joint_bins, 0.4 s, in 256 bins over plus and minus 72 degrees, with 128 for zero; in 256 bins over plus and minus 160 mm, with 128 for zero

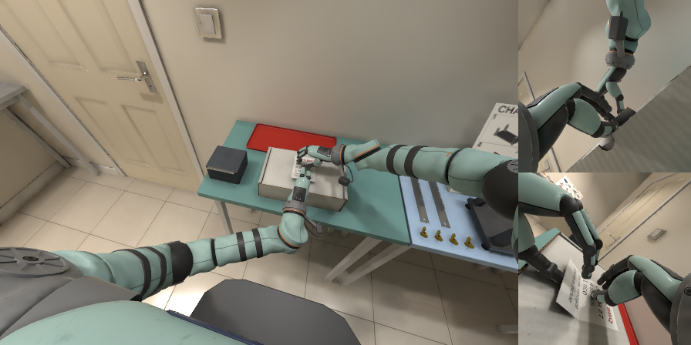R joints 82 31 -109 62 15 30 59, 563 9 97, 12 40 -91, 26 87 42, 12, tips 16 28 105, 17 52 105, 3 52 105. L joints 24 8 -56 84 -58 -74 119, 505 -3 103, 88 1 -47, -47 -3 -88, 18, tips 12 -22 105, 18 -53 105, 3 -53 105. Torso joints 340. Base. Head 16 49. Camera 88 21 615, 60 18 -78, 28 -96 -1

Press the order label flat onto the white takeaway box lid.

128 127 128 127 128 129 128 81 127 127 127 128 128 128 128 128 128 125 129 127 133 128 126 126 48 128 127 128 128 128 128 128 128 128 128 128 128 128 128 128
